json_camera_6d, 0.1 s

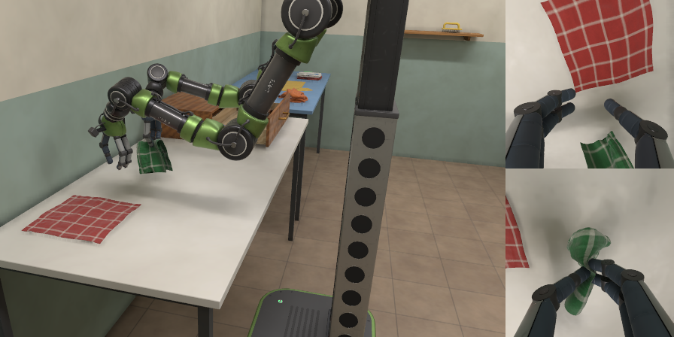R -362 -94 1538, -3 93 37, 23 -36 91, 0, tips 0 -7 145, 12 7 146, -12 5 147. L -425 -22 1323, -3 93 37, -82 -24 53, 41, tips 0 30 146, 12 -29 147, -12 -29 147. Base. Camera 642, 3 -93 -37
{"right": {"position": [-0.362, -0.094, 1.538], "rotation": [-0.972, -0.116, 0.203, 0.231, -0.356, 0.906], "gripper": 0.000, "thumb": [0.000, -0.007, 0.145], "index": [0.012, 0.007, 0.146], "middle": [-0.012, 0.005, 0.147]}, "left": {"position": [-0.425, -0.022, 1.323], "rotation": [-0.578, 0.286, -0.764, -0.815, -0.241, 0.526], "gripper": 0.041, "thumb": [0.000, 0.030, 0.146], "index": [0.012, -0.029, 0.147], "middle": [-0.012, -0.029, 0.147]}, "base": [0.000, 0.000, 0.000]}

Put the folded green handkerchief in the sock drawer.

{"right": {"position": [-0.351, -0.108, 1.537], "rotation": [-0.973, -0.112, 0.203, 0.230, -0.358, 0.905], "gripper": 0.000, "thumb": [0.000, 0.003, 0.140], "index": [0.012, -0.001, 0.143], "middle": [-0.012, -0.004, 0.143]}, "left": {"position": [-0.425, -0.022, 1.323], "rotation": [-0.578, 0.286, -0.764, -0.815, -0.241, 0.526], "gripper": 0.041, "thumb": [0.000, 0.030, 0.146], "index": [0.012, -0.029, 0.147], "middle": [-0.012, -0.029, 0.147]}, "base": [0.000, 0.000, 0.000]}
